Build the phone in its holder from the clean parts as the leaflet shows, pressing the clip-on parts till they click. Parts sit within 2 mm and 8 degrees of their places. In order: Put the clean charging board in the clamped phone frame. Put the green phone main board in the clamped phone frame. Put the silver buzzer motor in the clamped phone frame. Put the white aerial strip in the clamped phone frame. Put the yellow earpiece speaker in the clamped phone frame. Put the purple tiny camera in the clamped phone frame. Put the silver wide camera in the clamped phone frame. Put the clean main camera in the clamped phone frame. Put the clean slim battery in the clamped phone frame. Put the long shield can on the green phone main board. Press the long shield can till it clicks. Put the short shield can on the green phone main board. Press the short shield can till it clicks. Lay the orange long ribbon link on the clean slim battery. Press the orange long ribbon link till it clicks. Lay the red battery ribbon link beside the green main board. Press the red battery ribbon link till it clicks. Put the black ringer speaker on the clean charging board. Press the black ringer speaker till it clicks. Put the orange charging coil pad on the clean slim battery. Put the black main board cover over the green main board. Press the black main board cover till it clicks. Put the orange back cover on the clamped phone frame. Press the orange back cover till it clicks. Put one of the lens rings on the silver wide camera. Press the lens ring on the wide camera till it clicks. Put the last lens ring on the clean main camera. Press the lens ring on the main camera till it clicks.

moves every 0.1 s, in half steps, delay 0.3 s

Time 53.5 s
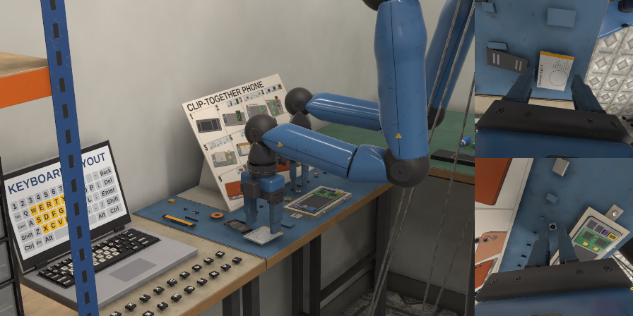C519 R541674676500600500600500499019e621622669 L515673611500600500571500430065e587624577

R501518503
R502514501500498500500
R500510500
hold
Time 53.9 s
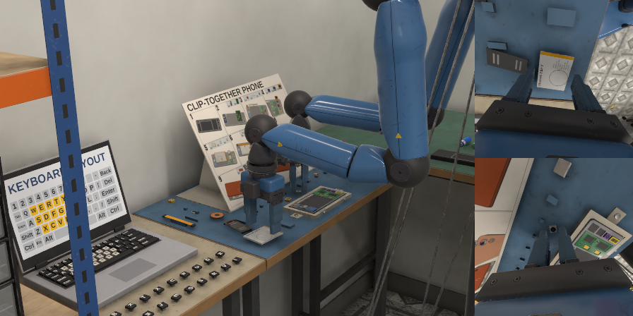C519 R541677677500600500600500501019e620622669 L515673611500600500571500430065e587624577

hold
R500500500
hold
R501500498500500500490
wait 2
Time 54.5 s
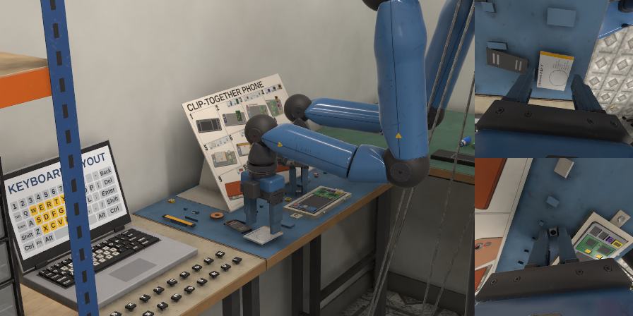C519 R541679677500600500600500502019e620622669 L515673611500600500571500430065e587624577

hold
R500500500500500500497
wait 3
R500496500
R500486500500502500500
R500476500500508500500
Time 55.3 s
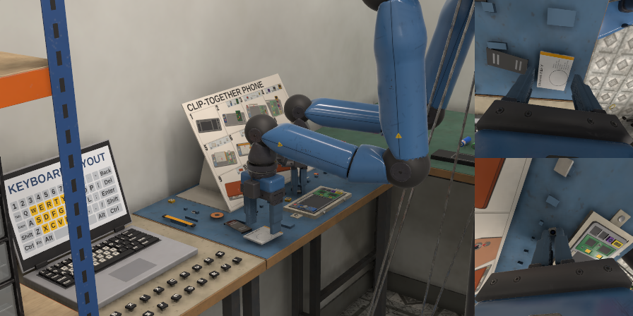C519 R541679676500600500600500502011e620622669 L515673611500600500571500430065e587624577

R502466501500526500500
R504462500500546500500
R513466499500562500500
R522474498500574500500
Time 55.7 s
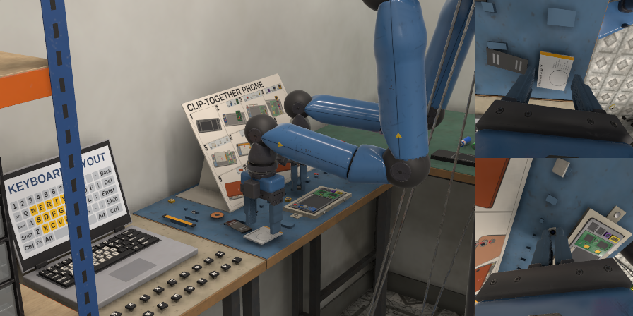C519 R541674676500600500600500492011e620622669 L515673611500600500571500430065e587624577

R530484500500582500500
R533490499500590500500
R531496498500596500500
R529498497500598500500
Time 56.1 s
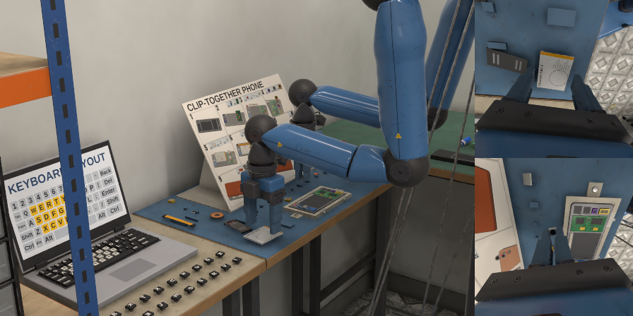C519 R546668676500600500581500442011e624623668 L515673611500600500571500430065e587624577

R529500499500598500500
R529502499500598500500
R531508498499592497500
R531510498498584499500
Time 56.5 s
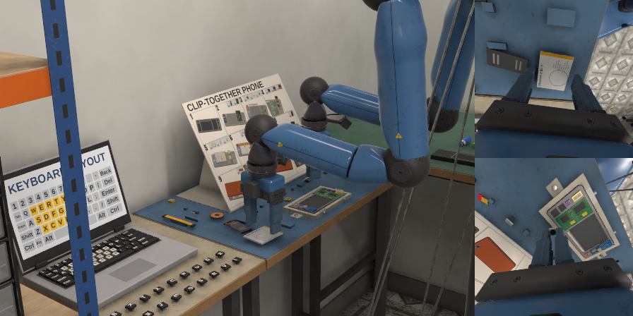C519 R552667676499600500521500402011e631624668 L515673611500600500571500430065e587624577

R524518499500576500500
R515524500500564500500
R509524499500546500500
R503520499500528500500
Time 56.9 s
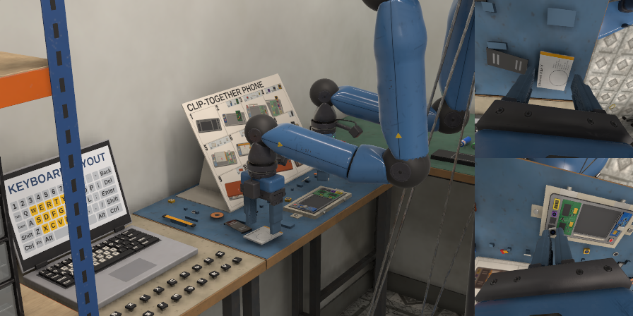C519 R559670676500600500458500409011e637624667 L515673611500600500571500430065e587624577

R501514498500512500500
R500508500
R500504500500500500500
R500504500
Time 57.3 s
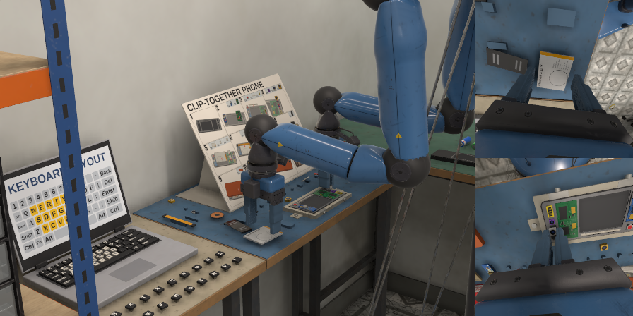C519 R560675675500600500437500422011e639624667 L515673611500600500571500430065e587624577

hold
hold
hold
R500500500
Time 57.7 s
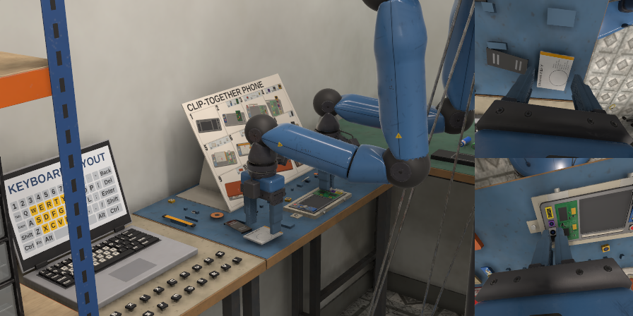C519 R560676676500600500437500422011e639624667 L515673611500600500571500430065e587624577

hold
R500502500
R500504500
R500504500
hold
R500502500
hold
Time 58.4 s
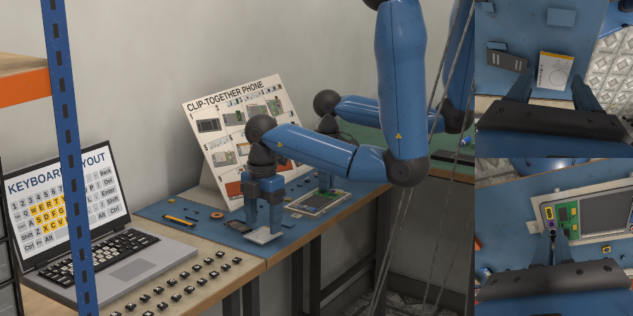C519 R560676676500600500437500422011e639624667 L515673611500600500571500430065e587624577

hold
R500500500500500500504
hold
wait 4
R500494500
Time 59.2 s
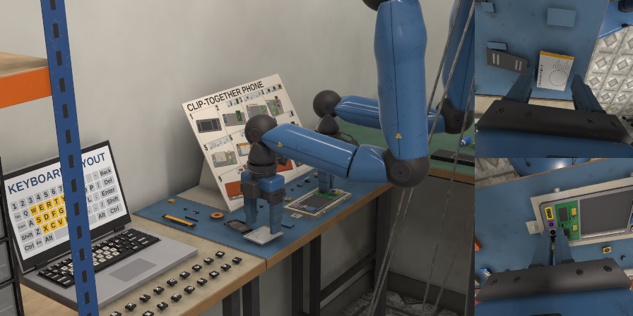C519 R559676676500600500437500422015e639624667 L515673611500600500571500430065e587624577

R500484500
R494472493500500500485
R483460484
R463464469
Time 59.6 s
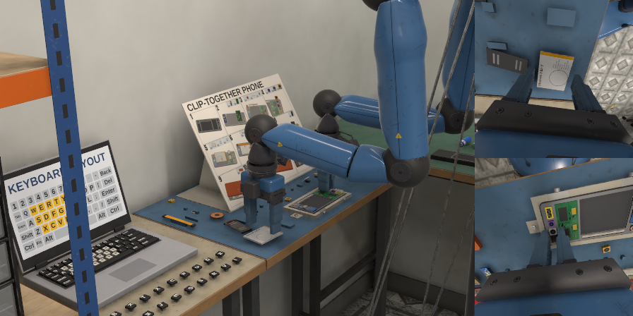C519 R559676676500600500437500422015e639624667 L515673611500600500571500430065e587624577

R444482453
R440502447
R446518452
R462526467
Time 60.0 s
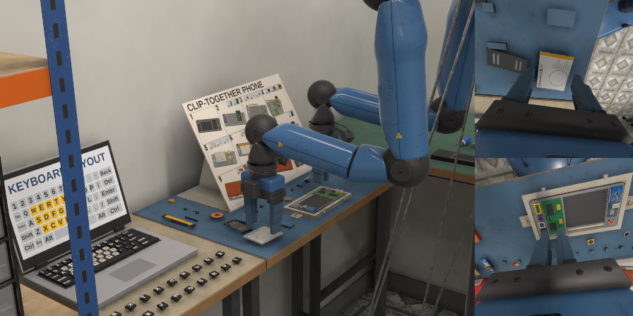C519 R552669669500600500437500422005e630624667 L515673611500600500571500430065e587624577

R484524487
R499520497
R502514501
R500510500
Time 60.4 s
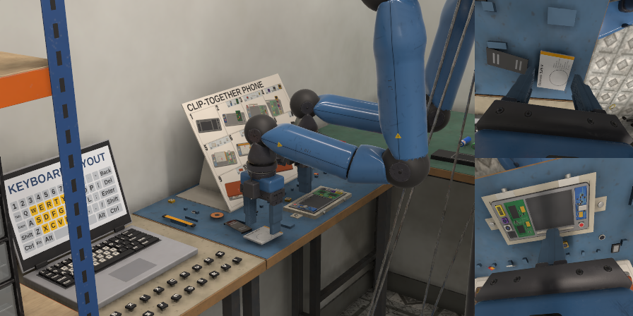C519 R544673662501600500437500422000e623622666 L515673611500600500571500430065e587624577

R500510500
R500508500
R500504500
R500502500
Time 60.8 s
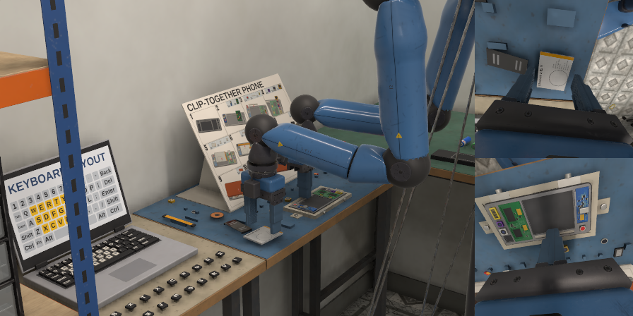C519 R544676662500600500437500422000e623623666 L515673611500600500571500430065e587624577

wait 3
R497500501
hold
R499502502
R499502502
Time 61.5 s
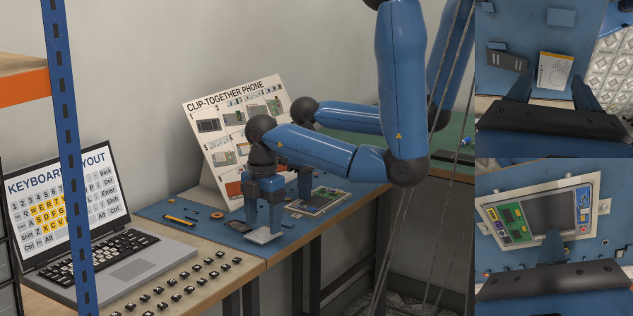C519 R544677662500600500437500422000e623623666 L515673611500600500571500430065e587624577

hold
hold
R499500502 L500490500
R500496500 L500480500500504500500
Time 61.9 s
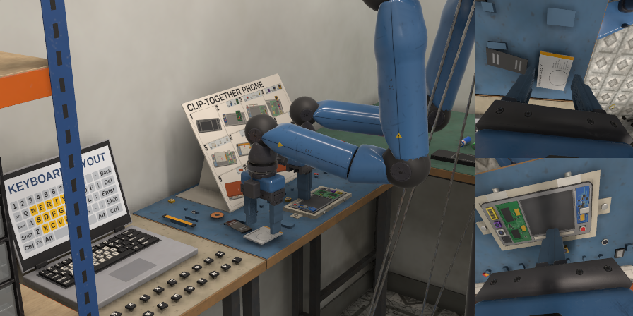C519 R543677662500600500437500422000e623623666 L515673611500600500571500430065e587624577

R500484500 L499478502500522500500
R500474496 L500480500500542500500
R499468476 L500484500500560500500
R498468452 L500488500500572500500
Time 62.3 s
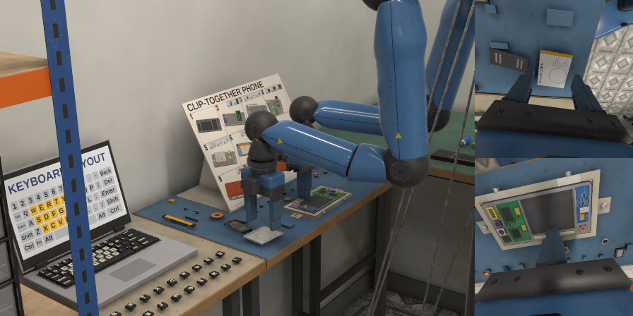C519 R543675662500600500437500422000e623623666 L515670611500600500566500425065e586624577

R494482435 L500490500500582500500
R493502432 L502490501500588500500
R498518454 L504492502500588500500
R499522480 L506494502500584500500
